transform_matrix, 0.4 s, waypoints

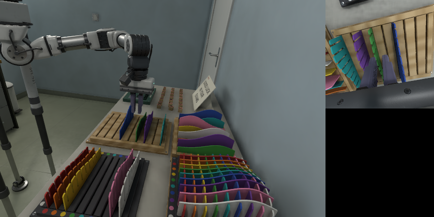R 763 -125 105, 1 0 -100, -100 2 -1, 12. Base. Camera 885 -706 397, -4 90 -43, 99 9 10
matrix: -0.016 -1.000 0.007 0.763 -1.000 0.016 -0.002 -0.125 0.002 -0.007 -1.000 0.105; gripper: 0.012
base: 0.000 0.000 0.000

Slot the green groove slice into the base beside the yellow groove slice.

matrix: -0.007 -1.000 -0.001 0.778 -1.000 0.007 -0.006 -0.083 0.006 0.001 -1.000 0.056
